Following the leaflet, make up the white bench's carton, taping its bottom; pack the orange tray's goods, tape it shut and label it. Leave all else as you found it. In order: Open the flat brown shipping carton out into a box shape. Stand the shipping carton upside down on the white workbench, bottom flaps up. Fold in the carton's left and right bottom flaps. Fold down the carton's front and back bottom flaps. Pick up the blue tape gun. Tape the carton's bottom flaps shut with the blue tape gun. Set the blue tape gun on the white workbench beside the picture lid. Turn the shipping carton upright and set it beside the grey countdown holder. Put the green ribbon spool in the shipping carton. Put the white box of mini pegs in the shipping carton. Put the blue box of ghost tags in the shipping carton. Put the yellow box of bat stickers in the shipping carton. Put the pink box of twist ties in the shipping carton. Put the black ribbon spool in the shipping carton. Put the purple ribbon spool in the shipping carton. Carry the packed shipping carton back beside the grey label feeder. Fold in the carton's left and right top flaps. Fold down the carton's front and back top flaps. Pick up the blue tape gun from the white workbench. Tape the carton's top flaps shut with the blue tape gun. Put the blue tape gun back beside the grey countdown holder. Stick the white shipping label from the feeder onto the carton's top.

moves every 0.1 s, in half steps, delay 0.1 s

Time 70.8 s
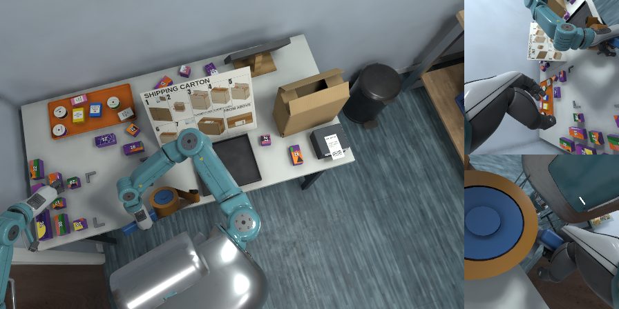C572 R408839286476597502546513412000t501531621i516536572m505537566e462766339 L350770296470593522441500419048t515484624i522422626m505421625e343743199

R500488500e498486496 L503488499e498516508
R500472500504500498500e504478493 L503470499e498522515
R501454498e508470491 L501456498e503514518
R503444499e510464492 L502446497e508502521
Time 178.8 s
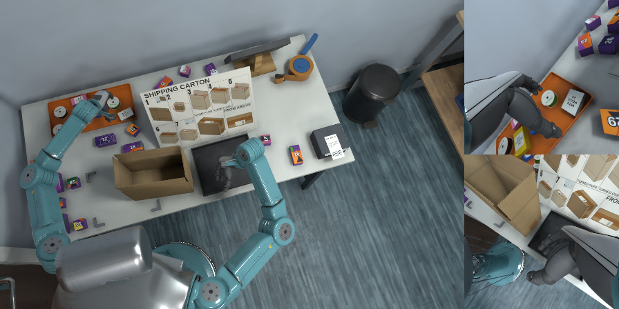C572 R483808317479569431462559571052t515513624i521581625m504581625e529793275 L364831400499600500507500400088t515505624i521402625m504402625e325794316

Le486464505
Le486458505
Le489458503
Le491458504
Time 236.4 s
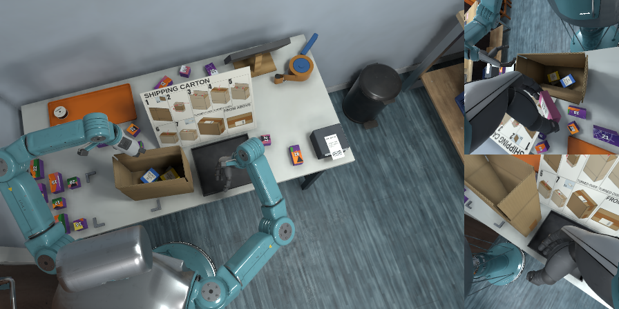C572 R483808317479569431462559571052t515513624i521581625m504581625e529793275 L404780341466587536419453535063t515496625i521418625m504418625e333736314

L547518426485518519500e564482509
L527518455489512511500
L508508486
hold
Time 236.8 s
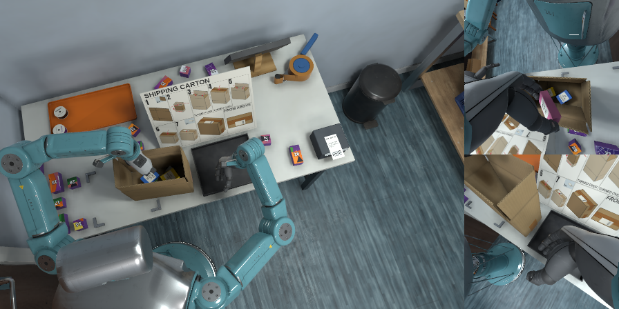C572 R483809317479569431462559571052t515513624i521581625m504581625e529793275 L412782328460585533429448547063t515496625i521418625m504418625e345731316

L500500500500500500500
hold
L499508502
L499544504
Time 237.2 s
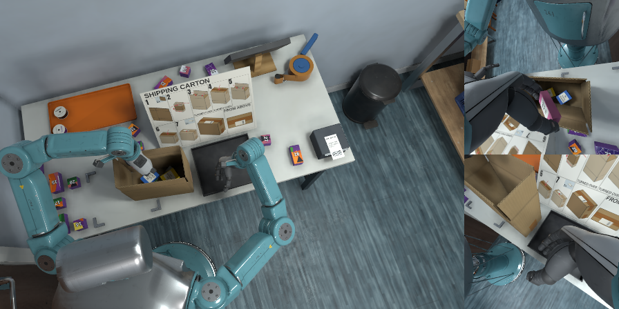C572 R483808317479569431462559571052t515513624i521581625m504581625e529793275 L412782328460585533429448547063t515496625i521418625m504418625e346731316

L498586506
L500610508e498540522
L499612510
L498610508
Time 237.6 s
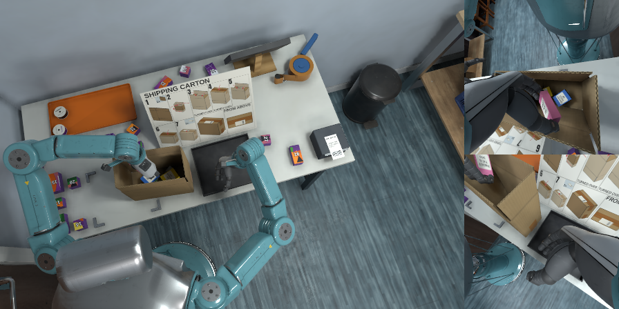C572 R483808318479569431462559571052t515513624i521581625m504581625e529793275 L411800330460585533429448547063t515496625i521418625m504418625e345738319

L499608504e509546521
L499594502e508538517
L501576498e508532515
L501554498
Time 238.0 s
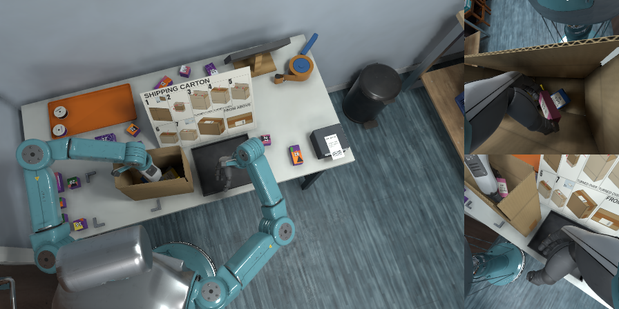C572 R483808318479569431462559571052t515513624i521581625m504581625e529793275 L411822331460585533429448547063t515496625i521418625m504418625e347747324

L501534498
L500516500
hold
Lt502488500i499507500
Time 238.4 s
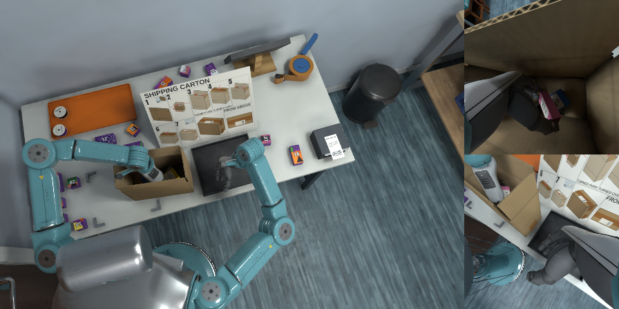C572 R483808317479569431462559571052t515513624i521581625m504581625e529793275 L411828330460585533429448547063t515496625i521418625m504418625e348751325

hold
L500500500
L500508500
L500516500
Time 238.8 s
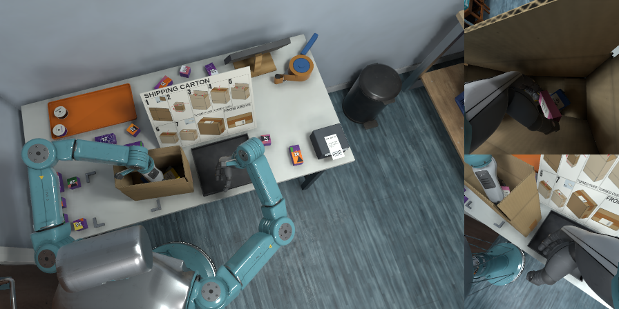C572 R483808317479569431462559571052t515513624i521581625m504581625e529793275 L411828330460586533429448547062t516495625i521418625m504418625e348751325

L500516500t499489500i500508499
L500512500
hold
L500502500
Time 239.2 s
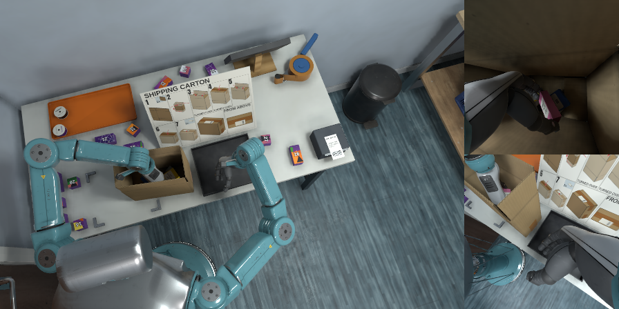C572 R483808317479569431462559571052t515513624i521581625m504581625e529793275 L411831330460586533429448547062t515496625i521418625m504418625e348753326

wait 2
Lt500494500i500504500m500502500
L500498500t501500500i500500501m500501500
L500496500t500501500i500499500m500499500
L501492498t500501500i500498500m500498500
L501478498t500502500i500498499m500497500
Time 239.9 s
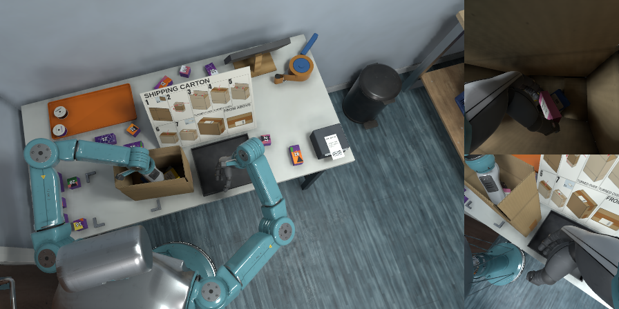C572 R483808317479569431462559571052t515513624i521581625m504581625e529793275 L411831330460586533429448547065t516497625i521417626m504417625e348753326

L500460500t500502500i500497500m500497500
L499434502t500506500i500491500m500490500e491466487
L499416502t500504500i500491500e492456483
L500404500t500502500e491454481
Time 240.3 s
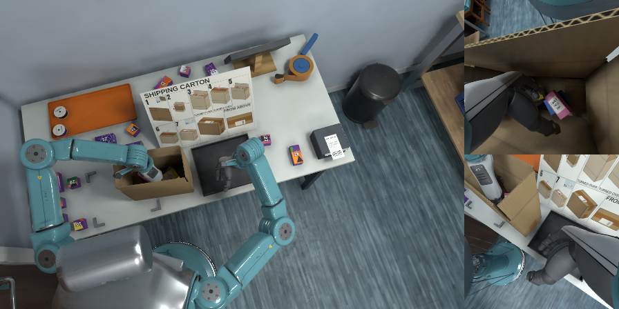C572 R483808318479569431462559571052t515513624i521581625m504581625e529793275 L411823330460586533429448547072t516500625i521413625m504413625e347749324

L501406498t500498500m500498500e493460481
L500402500e493458479
L500404500
L500404500
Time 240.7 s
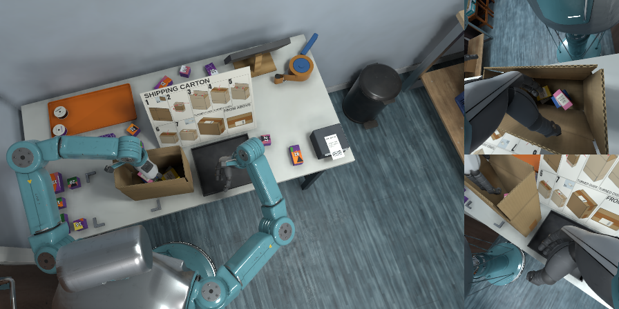C572 R483808318479569431462559571052t515513624i521581625m504581625e529793275 L411802330460586533429449548080t516501625i521406625m504406625e345739320

L497408503500498500500
L482424522501486496500e484474481
L464444542502472492500
L445468557503466490500
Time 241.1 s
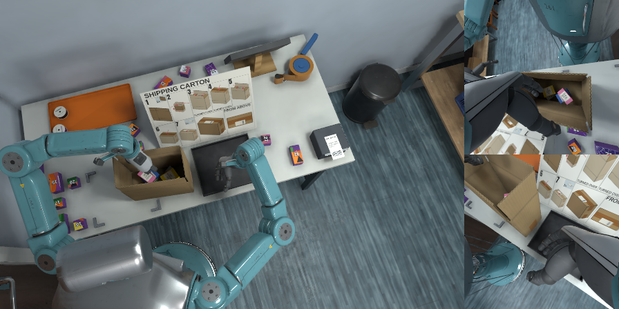C572 R483808317479569431462559571052t515513624i521581625m504581625e529793275 L410783332460586532426449545079t516501625i521406625m504406625e344733316

L434488565505464491500
L427504569505466491500e440520486
L423516568507468491500e444524487
L421526568507470491500e444530487
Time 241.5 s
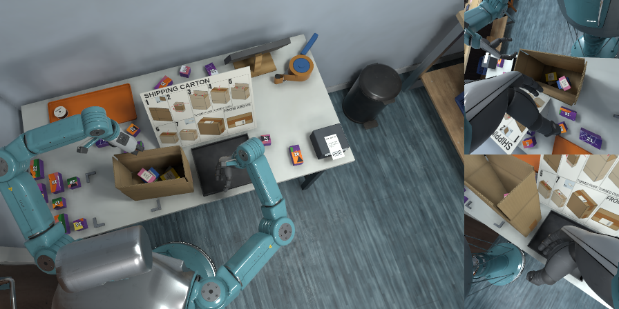C572 R483808317479569431462559571052t515513624i521581625m504581625e529793275 L396780345460588524414455523079t516501625i521406625m504406625e332735313

L420532565506472493500e449532488
L420536563506472493500e454532487
L423540562506474493500e458532486
L423544560508474494500
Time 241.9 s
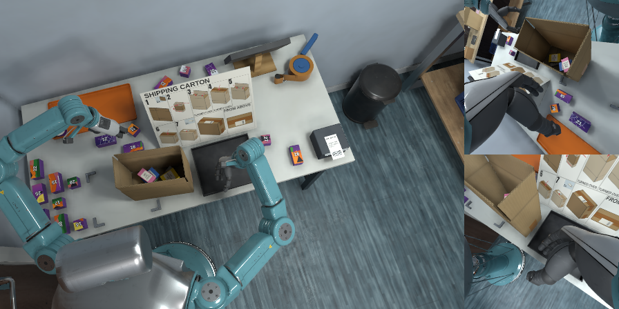C572 R483808317479569431462559571052t515513624i521581625m504581625e529793275 L379786358460590519409459502079t516501625i521406625m504406625e321742310

L424546558508474494500
L424546558508474494500
L424548556508474494500
L425552554508476494500e478526490
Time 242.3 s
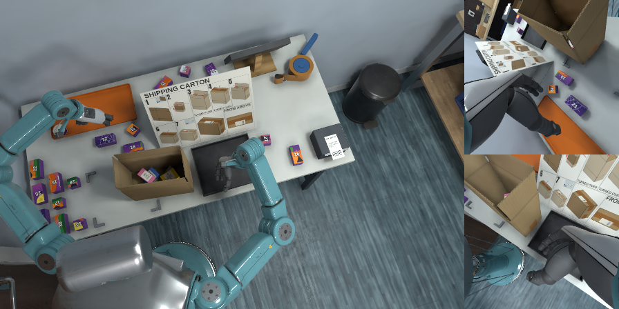C572 R483808317479569431462559571052t515513624i521581625m504581625e529793275 L363796371462591515408464482079t516501625i521406625m504406625e314750308

L423554554508476494500
L424552552508474494500
L424554550510472494500
L424556550510472492500
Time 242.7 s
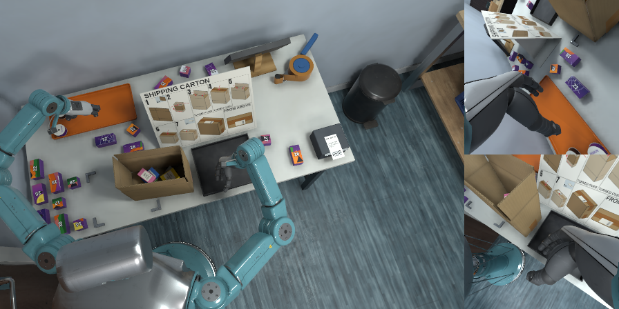C572 R483808317479569431462559571052t515513624i521581625m504581625e529793275 L346807382463592513412470463079t516501625i521406625m504406625e310756307

L423558547510472492500
L423558545510472492500e497524503
L424558543512470493500e499524504
L425558540513468491500e499528504
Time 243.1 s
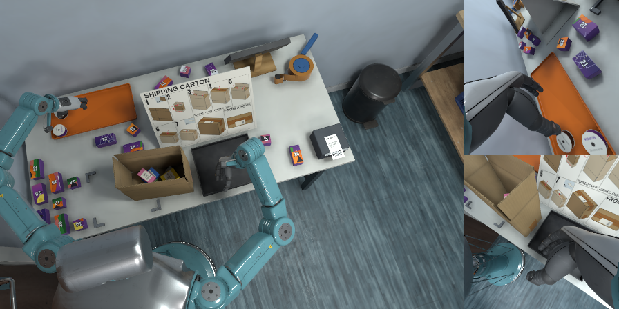C572 R483808317479569431462559571052t515513624i521581625m504581625e529793275 L330819392466593512421478443079t516501625i521406625m504406625e308762307

L428560536513468491500e501530502
L431558531513468491500
L437552524515468492500
L441546517515468490500
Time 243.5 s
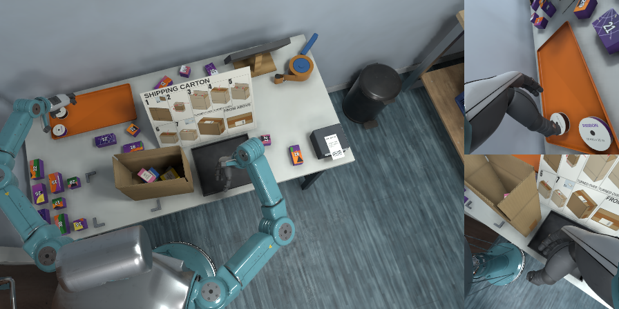C572 R483808318479569431462559571052t515513624i521581625m504581625e529793275 L314832400469594512435489425079t516501625i521406625m504406625e308769308

L449540511513470489500
L469524506508480494500
hold
L500500500
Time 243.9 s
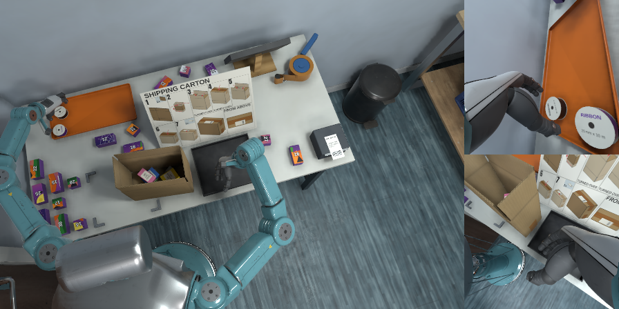C572 R483808317479569431462559571052t515513624i521581625m504581625e529793275 L304840402473595515452500412079t516501625i521406625m504406625e308774307

hold
Lt499498500i500504500m500503500
L500502500i500503500m500501500
L500508500t500494501i500505501m500502500
L500522500t500497500i500501500m500502500
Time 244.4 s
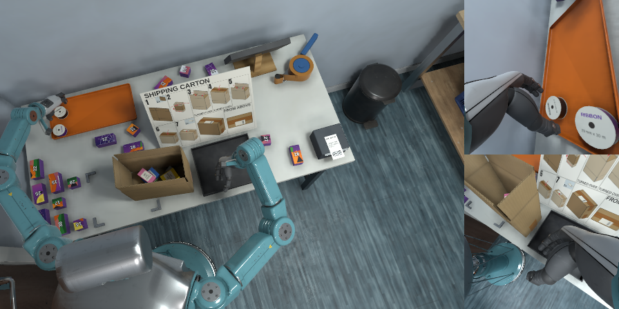C572 R483808317479569431462559571052t515513624i521581625m504581625e529793275 L304840402473595515452500412076t515499625i521409625m504408625e308774307

L500532500i500503500
L502534501t500502499i500499500
L502528501t500499500i500501500m500501500
L500518500t500500499i500499500
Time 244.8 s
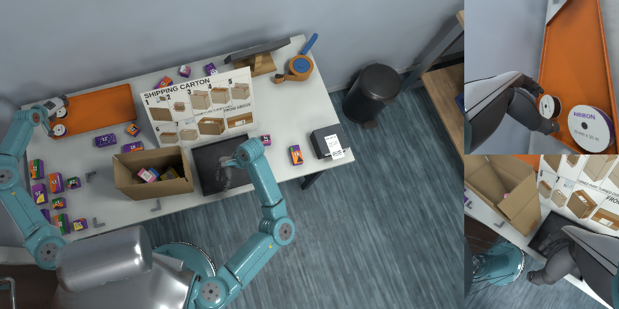C572 R483808317479569431462559571052t515513624i521581625m504581625e529793275 L304846402473595515452500412071t515496625i521411625m504410625e309777308

L500510500t500499500
hold
hold
hold
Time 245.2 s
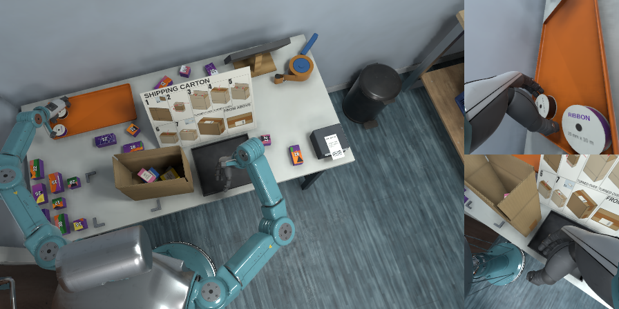C572 R483808317479569431462559571052t515513624i521581625m504581625e529793275 L304849402473595515452500412071t515496624i521410625m504410625e310778309

Lt500497500i500503500m500503500
Lt500495500i500505500m500505500
Li500505500m500505500
Lt500495500i500505500m500505500
Lt500495500i500505500m500505500
Li500505500m500505500
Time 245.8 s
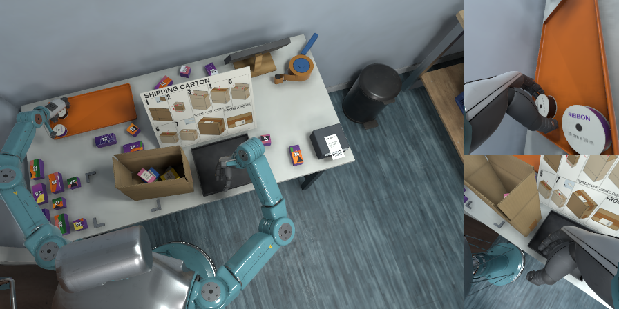C572 R483808317479569431462559571052t515513624i521581625m504581625e529793275 L304849402473595515452500412059t515491624i521416625m504416625e309778308

Lt500496500i500505500m500505500
Lt500496500i500505500m500505500
Lt500496500i500505500m500505500
Lt500496500i500505500m500505500
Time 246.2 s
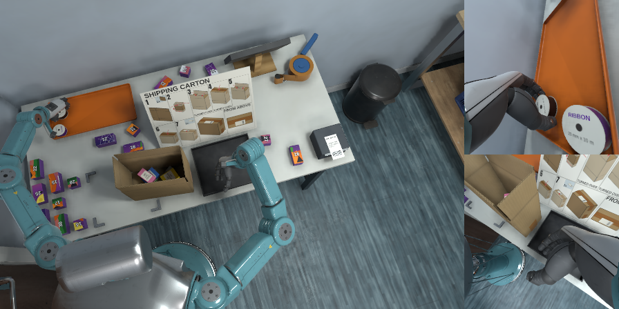C572 R483808317479569431462559571052t515513624i521581625m504581625e529793275 L304849402473595515452500412049t516486624i521422625m504422625e309778308

Lt499500500i500501500m500501500
Lt500495499i500502499m500501499
Lt500490499i500505499m500502499
Lt501487498i500507499m500503499
Lt501488499m500504499
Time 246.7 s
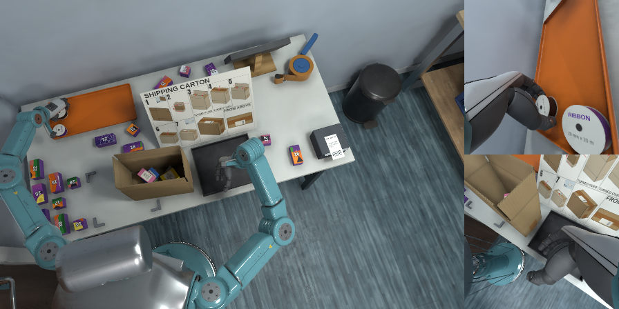C572 R483808317479569431462559571052t515513624i521581625m504581625e529793275 L304849402473595515452500412047t515485624i521424625m504423625e309778308

Lt501488499i500508499m500505499
hold
hold
L500494500
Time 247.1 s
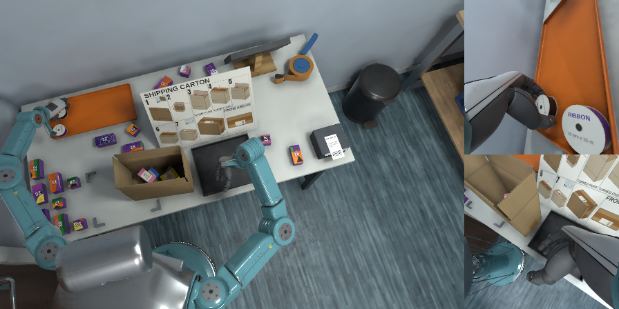C572 R483808317479569431462559571052t515513624i521581625m504581625e529793275 L304849402473595515452500412046t515485624i521424625m504423625e309778308

L500486500
L498468499
L502452499500502500500e489472493
L519446497496514505500e494468498
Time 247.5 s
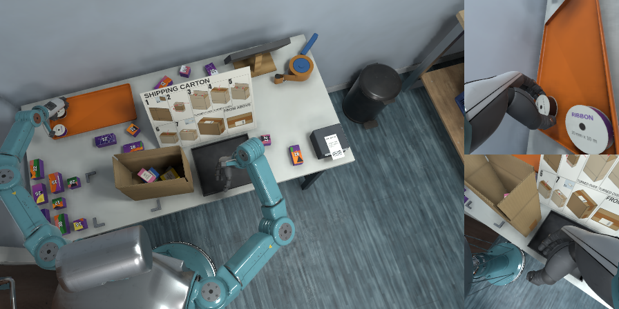C572 R483808317479569431462559571052t515513624i521581625m504581625e529793275 L304847402472595515452500412046t515485624i521425625m504423625e309776308

L536448495491526510500e503472505
L553446490489532511500e503472505
L563444482489534509500e499472502
L571442474489534509500e497470495
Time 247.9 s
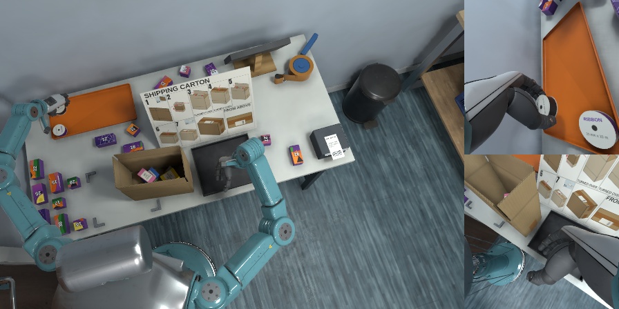C572 R483808318479569431462559571052t515513624i521581625m504581625e529793275 L311834401469594515439492421046t515485624i521425625m504423625e308770308

L577440467489532509500e498464493
L581442462489530509500
L581444460489530509500
L584446459492528508500
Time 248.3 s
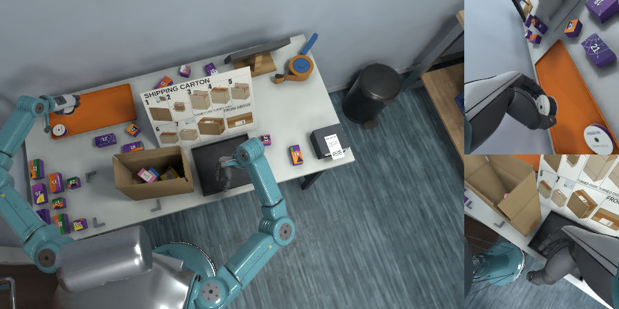C572 R483808317479569431462559571052t515513624i521581625m504581625e529793275 L327821395466593515423482439046t515485624i521425625m504423625e307763306

L584448457492526508500
L583450454492524508500
L585450453492524506500e515466504
L584452450492524506500
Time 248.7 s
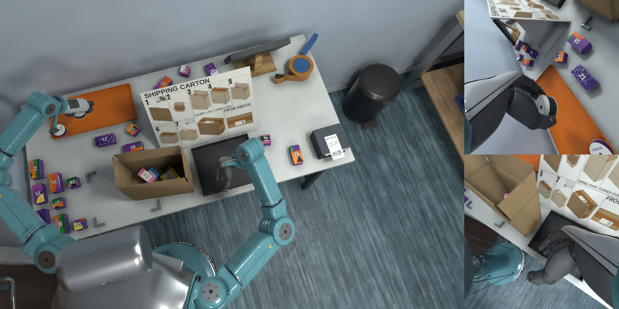C572 R483808317479569431462559571052t515513624i521581625m504581625e529793275 L345810386463591517414473457045t515485624i521425625m504423625e309758306

L584454450492524506500
L584458450492522506500
L584458450494522507500
L585458449494522507500e536464514
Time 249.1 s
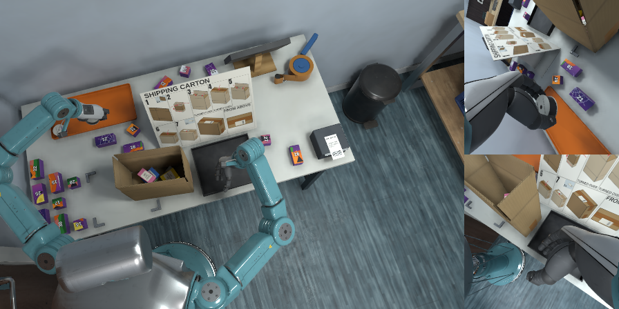C572 R483808317479569431462559571052t515513624i521581625m504581625e529793275 L361801377462591519410468472045t515485624i521425625m504423625e313751309

L585458447492522506500e542458514
L585462447492522506500
L586464445494524507500
L586466445494524507500
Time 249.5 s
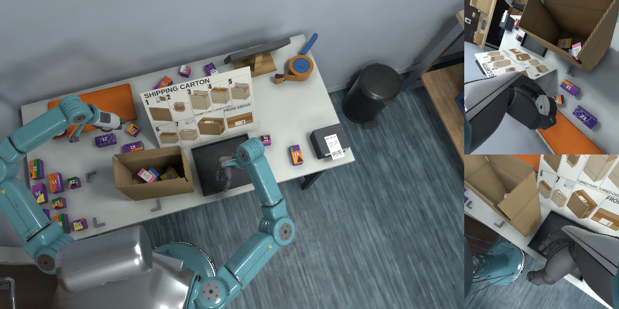C572 R483808317479569431462559571052t515513624i521581625m504581625e529793275 L381791364460589521408461490045t515485624i521425625m504423625e322743312

L586466445494524507500
L586468443494524507500e567464512
L586472443492524506500e570468511
L587476441492526508500e575470508
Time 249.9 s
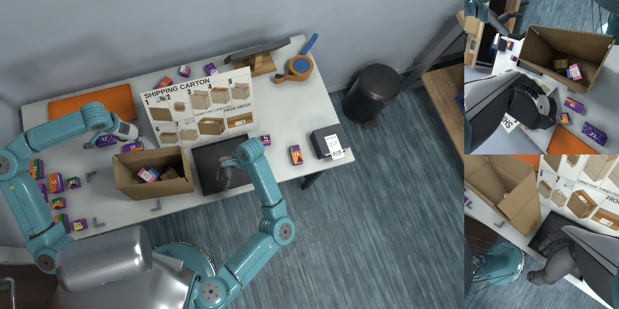C572 R483808317479569431462559571052t515513624i521581625m504581625e529793275 L400784352460588525410456508045t515485624i521425625m504423625e334737315

L585480440493528509500
L583484438493530509500
L581494439493532509500
L566508448493534511500
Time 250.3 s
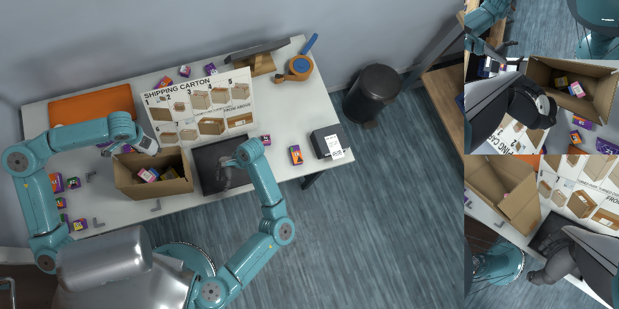C572 R483808317479569431462559571052t515513624i521581625m504581625e529793275 L418779340459587529417452529045t515485624i521425625m504423625e351732317

L549518457493532511500e560500502
L527514476494520507500
L508506492
hold
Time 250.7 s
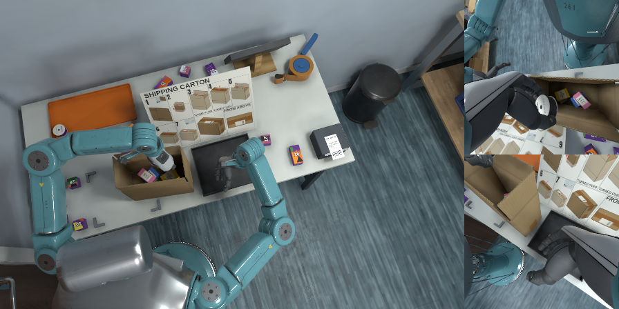C572 R483808317479569431462559571052t515513624i521581625m504581625e529793275 L429782331460585533429448547045t515485624i521425625m504423625e363731318

hold
L502540501
L502580501
L500600506e496540522
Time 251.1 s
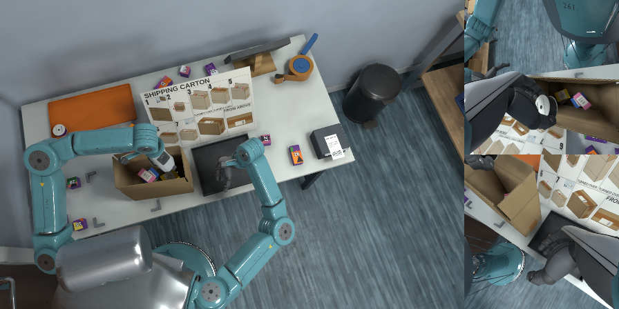C572 R483808317479569431462559571052t515513624i521581625m504581625e529793275 L429785331460585533429448548045t515485624i521425625m504423625e363733318

L499600510e497536518
L497598512
L495598511
L495598509
